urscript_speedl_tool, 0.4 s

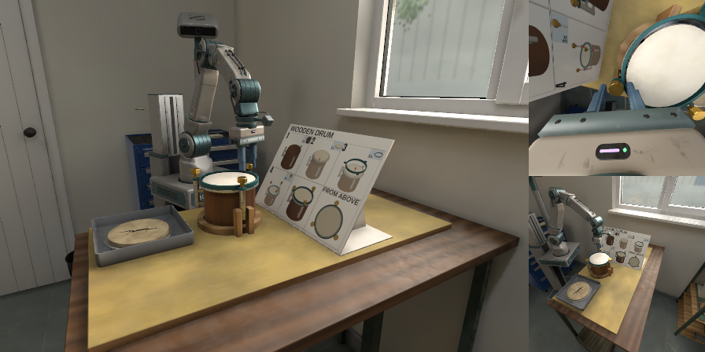R -52 223 923, 0 100 0, -63 0 -78, 36. Base. Camera 1252, 0 27 96, 100 0 0

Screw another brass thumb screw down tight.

speedl(in_tool([-0.001, 0.002, -0.030, 0.00, 0.00, -0.19]), a=5)
rq_move(171)
set_base([0.000, 0.000, 0.000])
